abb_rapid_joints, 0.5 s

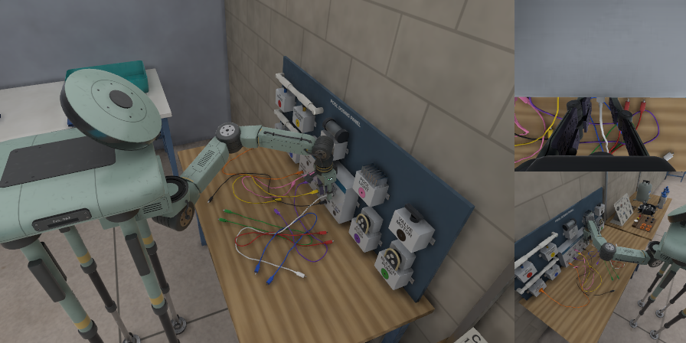R joints -43 107 89 86 -99 -83 -43, 839 -10 146, 21 0 -98, 0 -100 0, 30. Torso joints 619. Base. Camera 215 -833 1072, 28 72 -63, 93 -36 0
MoveAbsJ [-43.3,107.0,89.1,85.8,-98.5,-83.3,-43.1], vmax, fine, tool0;
g_MoveTo 29.7;
Set_torso [619.1];
Set_base [0.0,0.0,0.0];

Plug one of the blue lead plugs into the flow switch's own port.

MoveAbsJ [-49.9,107.1,79.6,103.4,-101.3,-86.7,-41.8], vmax, fine, tool0;
